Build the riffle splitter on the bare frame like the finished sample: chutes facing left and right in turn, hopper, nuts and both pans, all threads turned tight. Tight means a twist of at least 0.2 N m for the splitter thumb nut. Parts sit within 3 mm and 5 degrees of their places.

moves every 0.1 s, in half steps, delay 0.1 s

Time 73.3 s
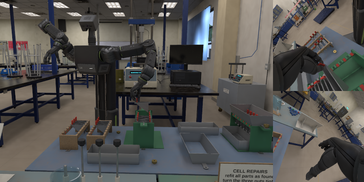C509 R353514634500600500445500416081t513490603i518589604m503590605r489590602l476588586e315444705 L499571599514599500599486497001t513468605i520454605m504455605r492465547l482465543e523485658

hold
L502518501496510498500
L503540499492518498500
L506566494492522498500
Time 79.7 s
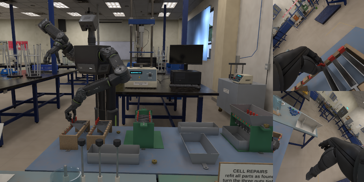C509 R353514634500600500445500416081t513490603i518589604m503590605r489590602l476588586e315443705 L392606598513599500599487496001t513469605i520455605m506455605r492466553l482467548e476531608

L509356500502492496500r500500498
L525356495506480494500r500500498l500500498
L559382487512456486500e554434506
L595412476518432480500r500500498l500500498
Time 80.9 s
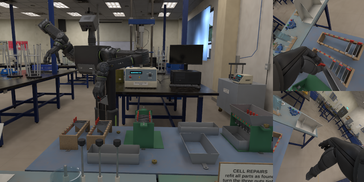C509 R353514634500600500445500416081t513490603i518589604m503590605r489590602l476588586e315443705 L442568591510590543533456583001t513469605i519455605m507455605r492466548l482466543e509502625

L671480511500386479500
L673482516495386479500i499508497m498509496r500499499l500499500e543446598
L672484522491388479500e531438594
L671486528489388478500e520434586
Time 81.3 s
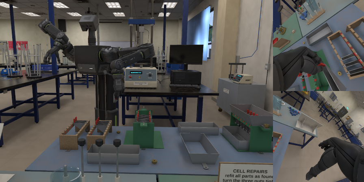C509 R353514634500600500445500416081t513490603i518589604m503590605r489590602l476588586e315443705 L471565592490590543470456585001t513469605i520455605m506455605r492465547l482465543e519491642

L670488535485390478500e509426580
L670490539481390476500
L667492544478392474500
L661496548476396473500
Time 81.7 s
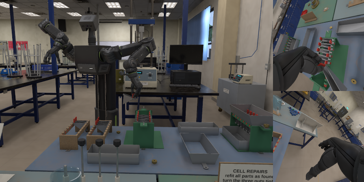C509 R353514634500600500445500416081t513490603i518589604m503590605r489590602l476588586e315443705 L499563597479595524420469551001t513469605i521455605m506455605r492465547l482465543e521480657

L637510544478412477500
L607524537481430481500
L566538524489456487500
L534544514
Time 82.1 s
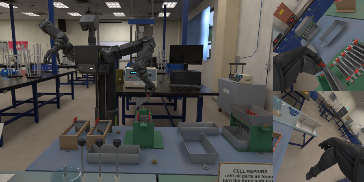C509 R353514634500600500445500416081t513490603i518589604m503590605r489590602l476588586e315443705 L521566603484599503402484509001t513469605i521455605m506455605r492465547l482465543e521476664

L512534507t503482493r500499500
hold
hold
hold
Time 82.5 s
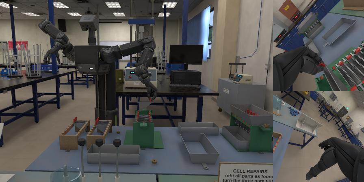C509 R353514634500600500445500416081t513490603i518589604m503590605r489590602l476588586e315443705 L524571603486599501401486503001t514469605i521455605m506456605r492464547l482465543e521478662

hold
hold
L499518502499500502500
L500538500498500504500
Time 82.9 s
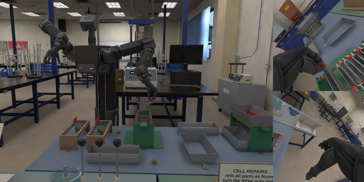C509 R353514634500600500445500416081t513490603i518589604m503590605r489590602l476588586e315443705 L524571604486599501401486503001t514469605i521455605m506456605r492464547l482465543e521478662

L496566495498498504500
L491580491499496502500
L487580491
L489568494500500500500
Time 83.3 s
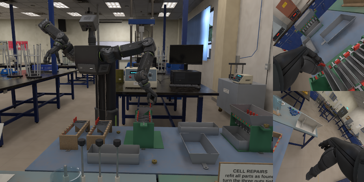C509 R353514634500600500445500416081t513490603i518589604m503590605r489590602l476588586e315443705 L523583602484599500401484502001t514469605i521455605m506456605r492464547l482465543e521482656

L492550498e496532469
L496536503498502499500t502486495i498506498m499506497e500524484
L498522504498504499500t501495498i499502499m499502499e500518491
Lt500501500i500499500m500499500e500506496
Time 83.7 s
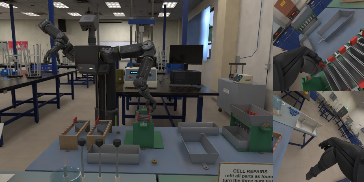C509 R353514634500600500445500416081t513490603i518589604m503590605r489590602l476588586e315443705 L522592601485599500401485503002t514469605i521455606m506455606r492464547l482465543e521488650

Lt500501500i500499500m500499500
L499500502500502500500t500501500i500498500m500498500
Lt500502500i500498500m500498500
Lt500505500i500493500m500493500r500501501l500501501
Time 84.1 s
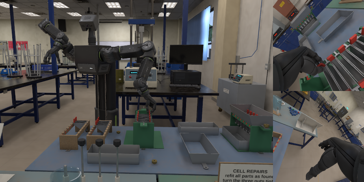C509 R353514634500600500445500416081t513490603i518589604m503590605r489590602l476588586e315443705 L522593601485599500401485505006t513472605i521453606m506453606r492464547l482465543e521489649

Lt500506500i500492500m500492500r500500503l500500502
Lt500503500i499494500r500501504l500501503
Lr500501502l501502505
Lr500502503
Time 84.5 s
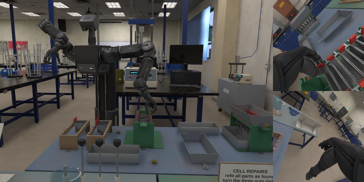C509 R353514634500600500445500416081t513490603i518589604m503590605r489590602l476588586e315443705 L522593601485599500401485505018t513477605i520446606m506445606r492465550l482465546e521489649

L498486504r500502503l500500502
L498468504l500500502
L495448502500504500500r500500502
L487434500500512500500
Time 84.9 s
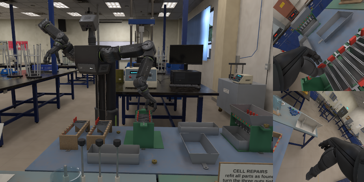C509 R353514634500600500445500416081t513490603i518589604m503590605r489590602l476588586e315443705 L522590601485599500401485505019t513477605i520445606m506445606r492467554l482467549e521488650

L465442490500532500500
L434462478500560500500r500500501
L406486468500586500500
L388498463500604500500
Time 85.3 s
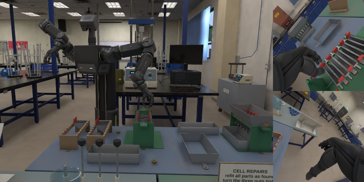C509 R353514634500600500445500416081t513490603i518589604m503590605r489590602l476588586e315443705 L515581599486599504405485527019t513477605i520445606m506445606r492467555l482467550e521483655

L380504465500612500500
L377506470499614502500
L376508477497616501500
L378510482497616501500
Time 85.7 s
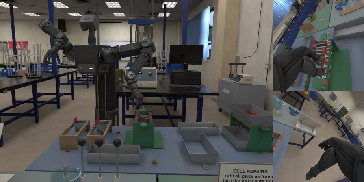C509 R353514634500600500445500416081t513490603i518589604m503590605r489590602l476588586e315443705 L495582593491599512440485579019t513477605i520445606m506445606r492467555l482467550e520484650

L379512489497616501500e489524465
L379516492499616502500
L379518496499618502500
L383520503499618502500
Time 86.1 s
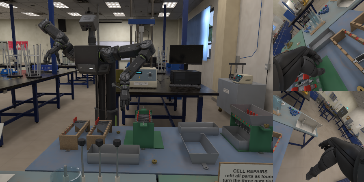C509 R353514634500600500445500416081t513490603i518589604m503590605r489590602l476588586e315443705 L475585590501599515504485599019t513477605i520445606m506445606r492467555l482467550e519487644

L383522510499616502500
L385524515499616502500
L385528520499616502500
L387530523499616502500
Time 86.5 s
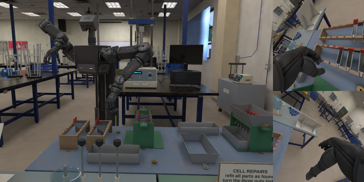C509 R353514634500600500445500416081t513490603i518589604m503590605r489590602l476588586e315443705 L455589591510599511566485574019t513477605i520445606m506445606r492467555l482467550e515492635

L392532528499612502500
L398536534499608502500
L415548531499590502500
L441570525499564502500
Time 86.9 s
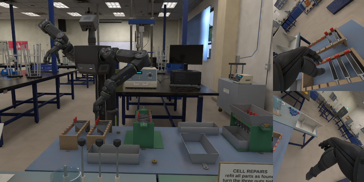C509 R353514634500600500445500416081t513490603i518589604m503590605r489590602l476588586e315443705 L438595595515599503597485519019t513477605i520445606m506445606r492467555l482467550e509505626

L467580514499536502500e461568475
L486574509
L495550504
L500526504
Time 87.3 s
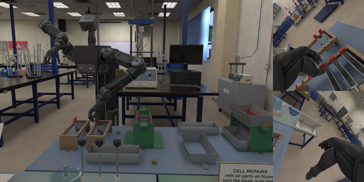C509 R353514634500600500445500416081t513490603i518589604m503590605r489590602l476588586e315443705 L432608597514599500599486497019t513477605i520445606m506445606r492467555l482467550e503517622

hold
hold
L499498502
hold
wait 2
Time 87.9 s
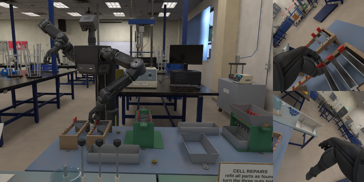C509 R353514634500600500445500416081t513490603i518589604m503590605r489590602l476588586e315443705 L432610597514599499599486497019t513477605i520445606m506445606r492467555l482467550e502519621

L499500502t499493500i500506500m499506500
L498502504502502501500
Lt500493499i500507499m500506499
Lt500493499i500507499m500506499
L501498503i500506500m500506500
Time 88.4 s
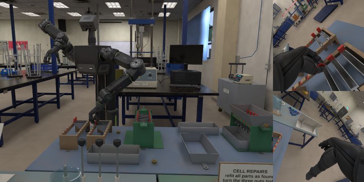C509 R353514634500600500445500416081t513490603i518589604m503590605r489590602l476588586e315443705 L432610597514599500599486496007t513470605i520451606m505451606r492467555l482467550e502520621

Lt500500499i500499500m500503500
Lt501493497i499502498m500502498
L501496503t501486495i498505497m500504497r500500498l500500498
L499478502t502482493i498508497m499506496
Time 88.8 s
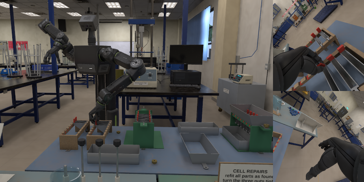C509 R353514634500600500445500416081t513490603i518589604m503590605r489590602l476588586e315443705 L432610597513599500599487496004t513470604i520453605m505454606r492467555l482467550e502520621

L499452502t502484494r500500497l501500498
L498408504l501499498
L500370504r500500498
L508348507500500496500r500500498l500500498
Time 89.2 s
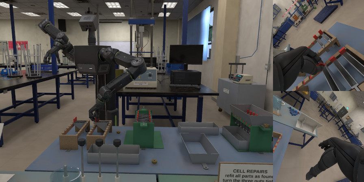C509 R353514634500600500445500416081t513490603i518589604m503590605r489590602l476588586e315443705 L432603597513599500599487496001t513468604i520454605m505454605r492467552l483467547e504516622

L523350508499500488500
L558380515498500474500r500500498l500500498
L593412521499500461500
L626440527500500457500
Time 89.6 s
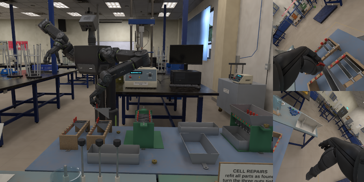C509 R353514634500600500445500416081t513490603i518589604m503590605r489590602l476588586e315443705 L435579598519598499598481496001t513468604i520454605m505454605r492467550l482466545e510502627

L648452530500500462500t501484494r500499498l500499498
L662460533
L668466534500500491500e529396611
L673474534501500510500e527418626
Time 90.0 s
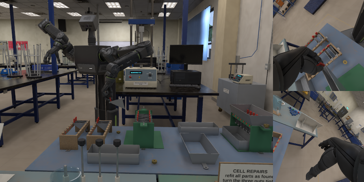C509 R353514634500600500445500416081t513490603i518589604m503590605r489590602l476588586e315443705 L459570602539592498592461496001t512468604i520454605m505454605r492466548l482465543e516486638

L674480532500498525500t502485494r499499500e527456628
L664490529501498537500e528496617
L641500526501498541500
L595518517501500532500
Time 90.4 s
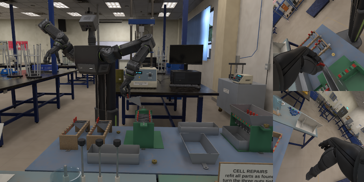C509 R353514634500600500445500416081t513490603i518589604m503590605r489590602l476588586e315443705 L488566607529596499596471497001t512468604i520454605m505453605r492465548l482465543e520476660

L553530511501500519500t501485494r500499499
L520526506501500507500
L505514503
hold
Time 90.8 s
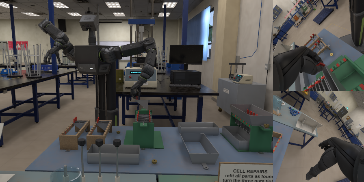C509 R353514634500600500445500416081t513490603i518589604m503590605r489590602l476588586e315443705 L500571609514599499599486497001t512468604i520454605m505453605r491464547l482465543e523481666

hold
L500498504
hold
L499510502503500499500
